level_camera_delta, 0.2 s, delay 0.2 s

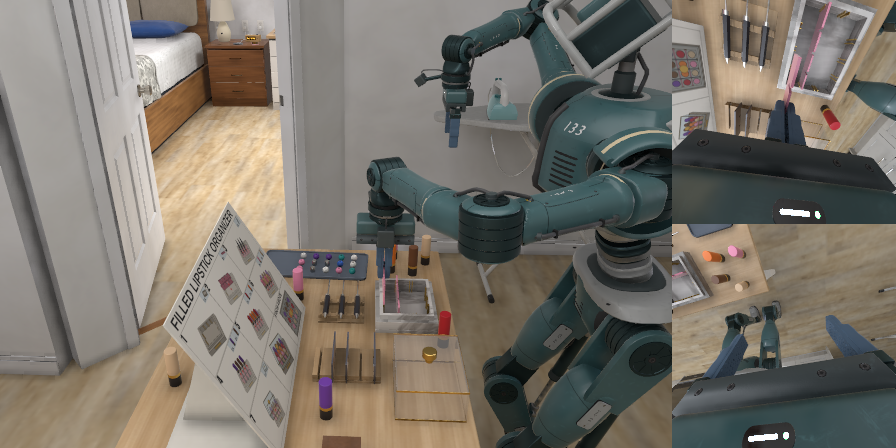R 284 431 1369, 0 100 0, 9 0 100, 110. L 89 592 979, -1 100 0, 100 1 -6, 2. Base. Camera 736, -1 44 90, 100 1 0

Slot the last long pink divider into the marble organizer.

R500500500 L564534560500500499498 B500500500
